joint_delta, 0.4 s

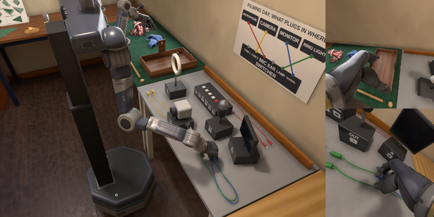R joints 85 22 -41 67 45 -61 -46, 401 -508 35, 1 11 -99, 99 -15 0, 20, tips 15 29 125, 24 64 125, 7 64 125, -10 40 66, -22 39 60. L joints 34 31 0 123 21 -112 25, 440 330 361, 24 -34 -91, -82 -57 0, 96, tips 15 12 123, 21 -106 124, 4 -106 125, -13 -107 122, -28 -104 102. Torso joints 731. Base. Camera -93 -1088 1011, 30 68 -67, 91 -41 -1

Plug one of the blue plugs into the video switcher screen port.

R471533507443526527490502t500499500i500500500m500501500r500500500l500500500 L499500499500498500501500 B500500500
